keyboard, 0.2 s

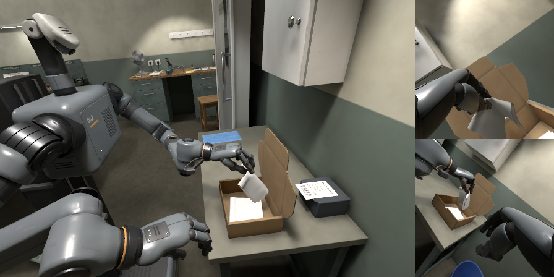R -73 400 256, 30 94 16, 83 -34 43, 28, tips 16 25 124, 26 69 125, 6 69 124, -15 70 121. L 104 403 512, 69 71 -14, -70 70 13, 0, tips 16 -37 125, 24 -53 126, 6 -51 125, -14 -43 56. Base. Camera 589, -4 47 88, 100 8 0

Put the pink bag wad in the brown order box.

L> d6 f19 s3
